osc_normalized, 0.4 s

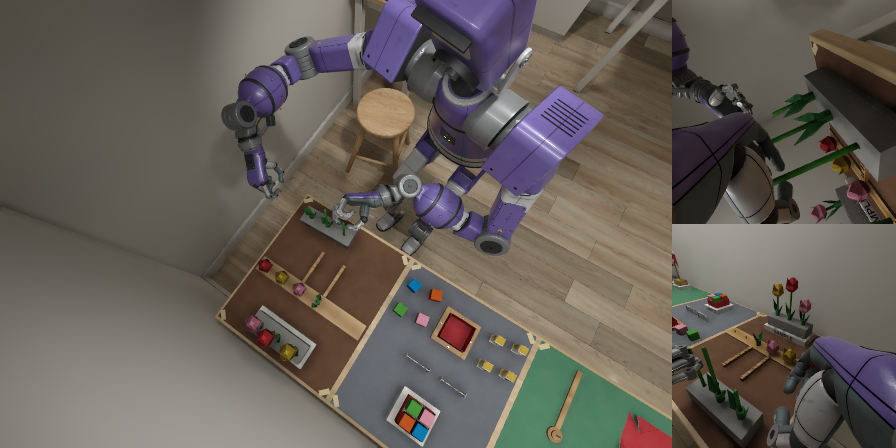R 477 -230 167, -28 41 -87, 83 56 0, 9, tips 18 30 107, 18 64 108, 7 43 74, -10 40 66. L 424 -28 131, 94 28 -19, -30 95 -5, 6, tips 18 -32 106, 18 -62 108, 7 -44 73, -10 -40 65. Base. Camera 601 190 998, -19 -26 -95, -74 67 -4

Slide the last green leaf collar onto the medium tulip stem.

[0.000, 0.000, 0.000, 0.000, 0.000, 0.000, 0.82, 0.000, 0.000, 0.000, 0.000, 0.000, 0.000, 0.000, 0.000, 0.000, 0.000, 0.000, 0.000, -0.235, -0.072, 0.205, 0.000, 0.000, 0.000, 0.86, 0.000, 0.000, 0.000, 0.000, 0.000, 0.000, 0.000, 0.000, 0.000, 0.000, 0.000, 0.000, 0.000, 0.000, 0.000]
